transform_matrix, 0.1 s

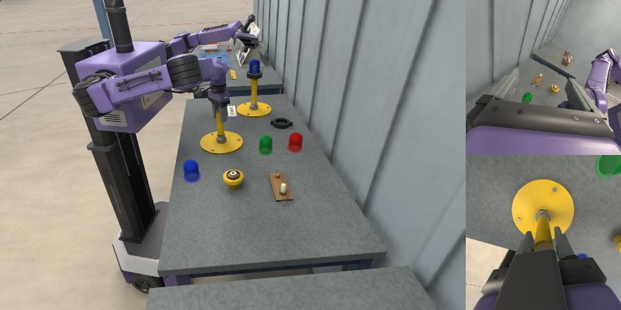R 353 126 891, 0 0 -100, 76 -65 0, 44. L 479 261 1148, 50 -84 -20, -81 -54 22, 94. Base. Camera 644 -917 1418, -18 81 -56, 98 21 -3
right matrix: 0.646 0.763 0.004 0.353 0.763 -0.646 0.003 0.126 0.005 0.001 -1.000 0.891; gripper: 0.044
left matrix: 0.295 -0.814 0.500 0.479 -0.054 -0.537 -0.842 0.261 0.954 0.222 -0.202 1.148; gripper: 0.094
base: 0.000 0.000 0.000

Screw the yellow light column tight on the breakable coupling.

right matrix: 0.118 0.993 0.007 0.353 0.993 -0.118 -0.002 0.127 -0.001 0.007 -1.000 0.891
left matrix: 0.295 -0.814 0.500 0.479 -0.054 -0.536 -0.842 0.261 0.954 0.221 -0.202 1.148
